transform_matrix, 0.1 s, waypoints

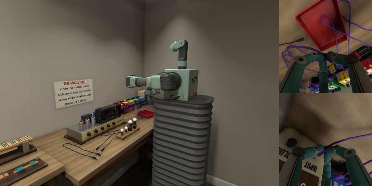R 568 -531 65, 21 5 -98, -20 98 1, 5, tips 0 -13 145, 6 7 143, -4 8 143. L 421 -173 121, 24 -5 -97, 19 98 0, 7, tips 0 12 145, 7 -9 143, -4 -9 143. Base. Camera -313 1092 482, 54 -83 -17, -84 -54 1
right matrix: -0.958 -0.197 0.208 0.568 -0.191 0.980 0.047 -0.531 -0.213 0.005 -0.977 0.065; gripper: 0.005; thumb: 0.000 -0.013 0.145; index: 0.006 0.007 0.143; middle: -0.004 0.008 0.143
left matrix: -0.951 0.194 0.240 0.421 0.188 0.981 -0.047 -0.173 -0.244 0.000 -0.970 0.121; gripper: 0.007; thumb: 0.000 0.012 0.145; index: 0.007 -0.009 0.143; middle: -0.004 -0.009 0.143
base: 0.000 0.000 0.000

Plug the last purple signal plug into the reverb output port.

right matrix: -0.958 -0.204 0.201 0.568 -0.198 0.979 0.047 -0.531 -0.206 0.006 -0.978 0.065; gripper: 0.019; thumb: 0.000 0.011 0.130; index: -0.017 -0.010 0.122; middle: 0.019 -0.011 0.120
left matrix: -0.951 0.195 0.240 0.421 0.189 0.981 -0.047 -0.173 -0.244 0.000 -0.970 0.121; gripper: 0.019; thumb: 0.000 -0.012 0.130; index: -0.017 0.010 0.122; middle: 0.018 0.010 0.122
base: 0.000 -0.001 0.000
